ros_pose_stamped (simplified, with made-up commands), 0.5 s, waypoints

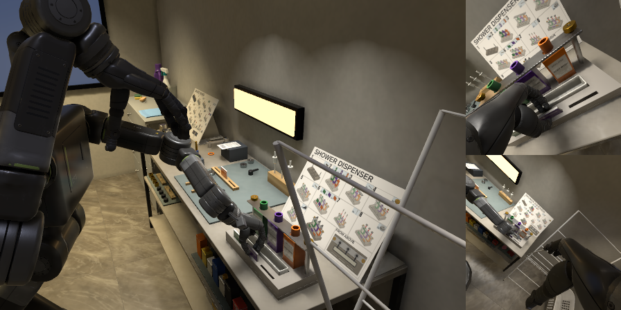R 322 -344 548, 0 0 -100, 89 45 0, 96, tips 15 -12 123, 21 106 124, 4 106 125, -13 107 122, -28 104 102. L 554 -37 66, 4 -1 -100, -91 -42 -3, 19, tips 15 -30 125, 24 -63 125, 6 -63 125, -10 -40 63, -21 -39 59. Base. Camera 410 -915 736, 10 92 -37, 99 -11 -2
right_pose: {position: {x: 0.3225, y: -0.3441, z: 0.5479}, orientation: {x: -0.525, y: -0.851, z: 0.000, w: 0.001}}
right_gripper: {position: 0.0960}
right_thumb: {thumb_x: 0.0150, thumb_y: -0.0121, thumb_z: 0.1231}
right_index: {index_x: 0.0211, index_y: 0.1057, index_z: 0.1242}
right_middle: {middle_x: 0.0040, middle_y: 0.1063, middle_z: 0.1253}
right_ring: {ring_x: -0.0125, ring_y: 0.1067, ring_z: 0.1216}
right_little: {little_x: -0.0281, little_y: 0.1044, little_z: 0.1022}
left_pose: {position: {x: 0.5541, y: -0.0366, z: 0.0662}, orientation: {x: -0.843, y: 0.537, z: -0.018, w: 0.006}}
left_gripper: {position: 0.0185}
left_thumb: {thumb_x: 0.0148, thumb_y: -0.0299, thumb_z: 0.1247}
left_index: {index_x: 0.0237, index_y: -0.0635, index_z: 0.1250}
left_middle: {middle_x: 0.0064, middle_y: -0.0633, middle_z: 0.1251}
left_ring: {ring_x: -0.0097, ring_y: -0.0398, ring_z: 0.0634}
left_little: {little_x: -0.0213, little_y: -0.0394, little_z: 0.0587}
base: {forward: 0.0000, left: 0.0000, turn_left: 0.000}

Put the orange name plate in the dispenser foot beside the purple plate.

right_pose: {position: {x: 0.3224, y: -0.3441, z: 0.5479}, orientation: {x: -0.525, y: -0.851, z: 0.000, w: 0.000}}
right_thumb: {thumb_x: 0.0149, thumb_y: -0.0120, thumb_z: 0.1231}
left_pose: {position: {x: 0.5289, y: 0.0244, z: 0.0894}, orientation: {x: -0.842, y: 0.539, z: -0.017, w: 0.008}}
left_gripper: {position: 0.0186}
left_thumb: {thumb_x: 0.0148, thumb_y: -0.0305, thumb_z: 0.1248}
left_index: {index_x: 0.0237, index_y: -0.0637, index_z: 0.1255}
left_middle: {middle_x: 0.0064, middle_y: -0.0629, middle_z: 0.1251}
left_ring: {ring_x: -0.0097, ring_y: -0.0398, ring_z: 0.0653}
left_little: {little_x: -0.0209, little_y: -0.0395, little_z: 0.0588}
